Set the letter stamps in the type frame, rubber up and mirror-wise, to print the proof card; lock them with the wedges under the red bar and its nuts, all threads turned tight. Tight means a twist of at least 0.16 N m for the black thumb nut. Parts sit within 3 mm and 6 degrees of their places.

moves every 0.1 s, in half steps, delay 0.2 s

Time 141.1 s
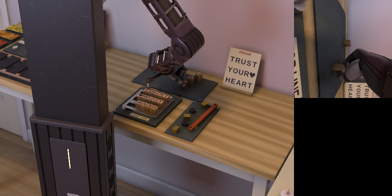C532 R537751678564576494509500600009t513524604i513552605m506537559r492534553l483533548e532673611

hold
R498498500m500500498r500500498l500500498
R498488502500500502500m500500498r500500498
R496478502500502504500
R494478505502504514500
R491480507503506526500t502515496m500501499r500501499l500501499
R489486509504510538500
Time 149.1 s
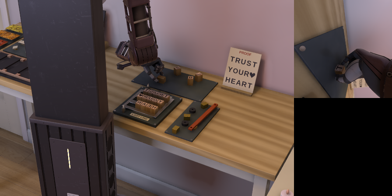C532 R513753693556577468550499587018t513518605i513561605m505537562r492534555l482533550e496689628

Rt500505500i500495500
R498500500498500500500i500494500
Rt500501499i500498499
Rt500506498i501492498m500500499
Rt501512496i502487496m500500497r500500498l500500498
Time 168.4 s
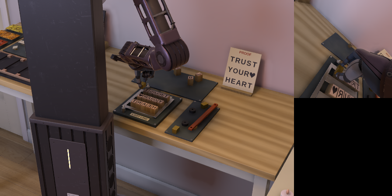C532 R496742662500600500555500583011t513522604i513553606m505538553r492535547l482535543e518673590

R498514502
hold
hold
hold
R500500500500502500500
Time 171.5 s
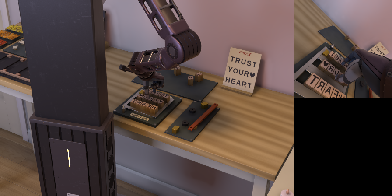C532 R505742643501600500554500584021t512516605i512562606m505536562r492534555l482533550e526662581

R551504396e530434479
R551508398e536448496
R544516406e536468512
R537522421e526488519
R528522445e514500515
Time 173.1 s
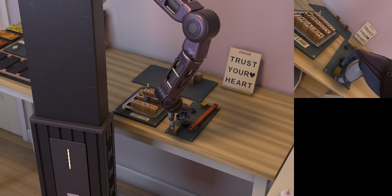C532 R525748603500600500554500584021t512516605i512562606m505536562r492534555l482533550e538643576

R498512502t500505500i500492499
Rt500505500i501491499
Rt500500499i500495500
Rt501505498i501493498
Rt501511497i502489496m500500498r500500498l500500498
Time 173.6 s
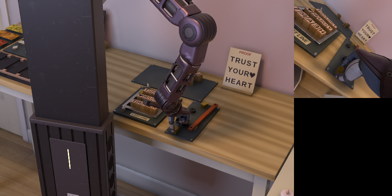C532 R525752603500600500554500584012t512521605i513554606m505536562r492534555l482533550e536646576

Rt501516496i502487495m500500497l501500498
Ri502488496r500500498
R498492502m500500497r500500498l501500498
R498482502m500500497r500500498
R495466509t502514497r500500498l500500498
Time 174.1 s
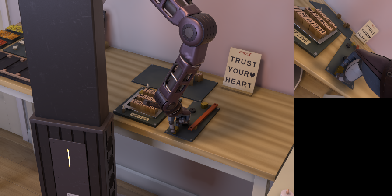C532 R525752603500600500554500584011t512521604i513552605m505537560r492534553l483533548e536646576

R488450519e532470515
R476448537m500500497r500500498l500500498e533478522
R462460555
R446478575
R434492594500498500500m500501498r500501498l500501499
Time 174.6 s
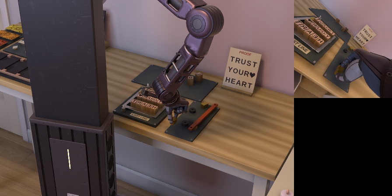C532 R522742607500600500554500584011t513521604i513552605m505537556r492534551l482533546e541640578

R429498601
R427498605500498500500
R427500605
R427500605500498500500r499501499l500501499
R434500594
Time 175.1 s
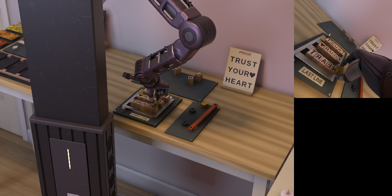C532 R506740630500600500554500584011t513521604i513552605m506538553r492535548l482534544e535652579

R444500577500498500500
R462510555
R478526533500498500500
R490532517
R497528506
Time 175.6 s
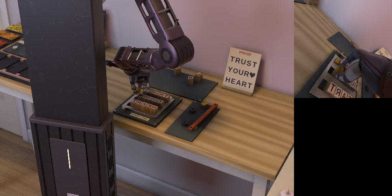C532 R490741652500600500553500585011t513521604i513552605m506538553r491536547l482535543e521670586

R498518502
R498508500
hold
hold
hold
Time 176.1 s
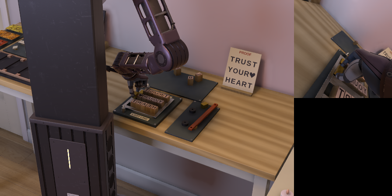C532 R489747654500600500552500585011t513521604i513552605m506538553r491536547l482535543e518673589

R500502502500502500500
R502506500500504500500
R502508500502504500500
R502510500
R500510500
R500508502
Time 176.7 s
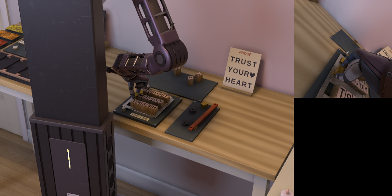C532 R490748654500600501554499584011t513521604i513552605m506538553r491536547l482535543e517673588

hold
R498504502
Rt501507498i501494498
R498504502t501500500i500499500
Rt500498500i500502500
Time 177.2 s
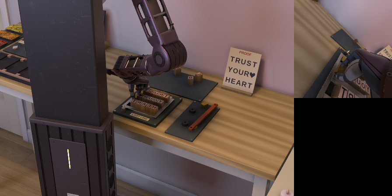C532 R490750654500600501554499584011t513521604i513552605m506538553r491536547l482535543e516673589

Rt500496500i500504500
Rt500495500i500508500m500500502r500500501l500500501
Rt500496500i500508500m500499504r500499504l500499503
Rt500501500i500507500m500500505r500499503
R500494502i500505499m500500505r500499505l500498504e510498503
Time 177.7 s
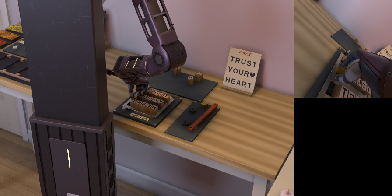C532 R490750654500600501554499584019t513516604i513558605m506538554r491535548l482535544e516673589

R500482502i499500500m500500505r500499504l500500503
R500470502498498500500t500499500i499500500r500499504
R502462500498494500500i500499500m500499503r500500502l501500501
R512468499500480500500r500500501l501500501
R526482495500460500500r500500501
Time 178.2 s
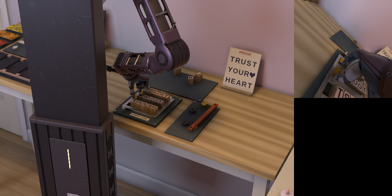C532 R490746654500600500553500585020t513517604i512563605m506537561r491533554l481534548e518672588

R542496493500442500500l500500501
R556500494500428500500
R563500491500420500500e601420543
R569500488500416500500l500499501
R571500488500418500500
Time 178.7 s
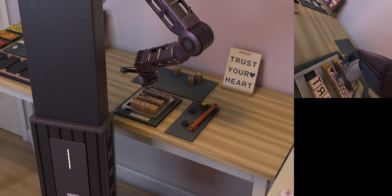C532 R500742652500600501508499600021t513516604i513562605m506536562r492533556l482533550e537661591

R571500488498418500500
R571500488498416500500
R569498488498416502500
R569498488498418502500
R569500488500418500500
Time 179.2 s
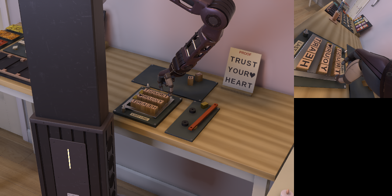C532 R520743648500600501436500577021t513516604i513562605m506536562r492533556l482533550e554643601

R567504488500418500500
R569506488498416500500
R569510486498416500500
R567514486498416500500
R561518489498420500500
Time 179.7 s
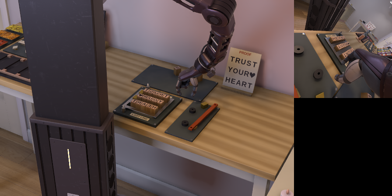C532 R539743645500600501401500511021t513516604i513562605m506536562r492533556l482533550e555644609

R551518492500426498500
R536514494500440498500
R522510496498458500500
R510508499498476500500
R502504500
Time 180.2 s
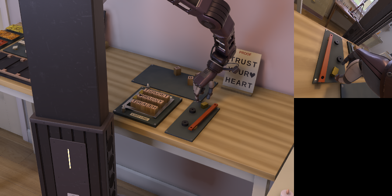C532 R554747642500600500414500449021t513516604i513562605m506536562r492533556l482533550e553652620

R498500500
hold
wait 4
R496498498
hold
hold
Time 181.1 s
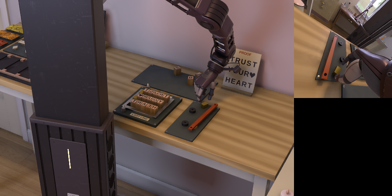C532 R555748642500600500418499443021t513516604i513562605m506536562r492533556l482533550e552653622

hold
R498508500
R498516500t500505500i500496500
R498518500
R498516500t500505500
Rt500504500i500496500
